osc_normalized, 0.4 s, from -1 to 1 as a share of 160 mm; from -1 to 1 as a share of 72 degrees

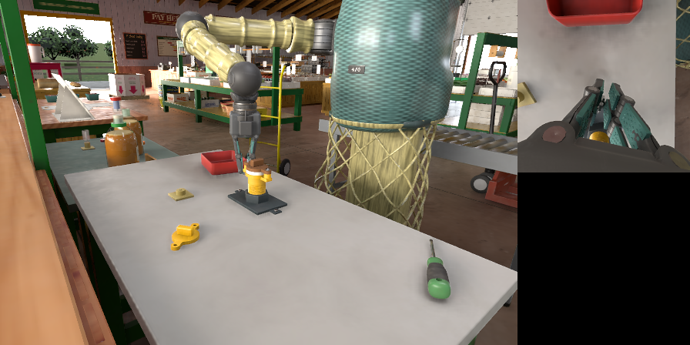R 669 -63 60, 0 0 -100, -75 66 0, 12. Camera 1274 556 331, -69 -65 -32, -69 73 2

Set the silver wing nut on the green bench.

[-0.011, -0.016, -0.177, 0.000, 0.000, -0.001, 0.84]
